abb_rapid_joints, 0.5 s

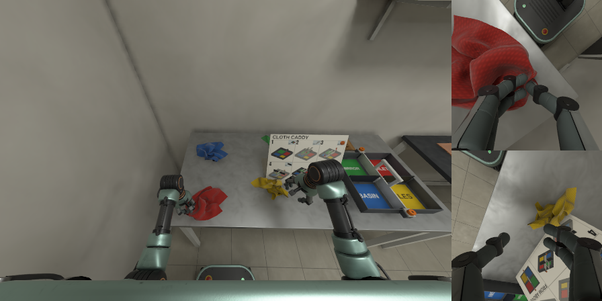R joints -1 21 121 21 -108 -19, 427 -304 1002, 18 0 -98, 85 50 15, 50, tips 0 -34 145, 12 33 147, -12 33 147. L joints 1 -5 94 1 -100 -45, 403 187 857, -9 -10 -99, -70 72 -1, 0, tips 0 7 146, 12 -7 148, -12 -7 146. Torso joints 861. Base. Head 0 49. Camera 131 -1 1620, 66 0 -75, 0 -100 0
T_ROB_R: MoveAbsJ [-0.9,20.7,120.9,21.2,-107.7,-19.0], vmax, fine, tool0;
T_ROB_R: g_MoveTo 49.6;
T_ROB_R: Set_thumb [0.0,-34.0,145.4];
T_ROB_R: Set_index [11.5,32.6,146.8];
T_ROB_R: Set_middle [-11.5,32.8,147.1];
T_ROB_L: MoveAbsJ [1.2,-4.7,93.9,1.2,-100.4,-45.5], vmax, fine, tool0;
T_ROB_L: g_MoveTo 0.0;
T_ROB_L: Set_thumb [0.0,6.8,145.7];
T_ROB_L: Set_index [11.5,-6.5,148.5];
T_ROB_L: Set_middle [-11.5,-7.0,146.2];
Set_torso [861.0];
Set_base [0.0,0.0,0.0];
Set_head [0.0,48.6];

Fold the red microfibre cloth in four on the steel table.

T_ROB_R: Set_thumb [0.0,-34.1,145.4];
T_ROB_R: Set_index [11.5,32.7,146.7];
T_ROB_R: Set_middle [-11.5,32.9,147.1];
T_ROB_L: MoveAbsJ [3.4,-4.3,96.3,1.6,-105.0,-45.2], vmax, fine, tool0;
T_ROB_L: Set_thumb [0.0,-14.9,133.5];
T_ROB_L: Set_index [11.5,15.5,137.4];
T_ROB_L: Set_middle [-11.5,8.9,138.3];
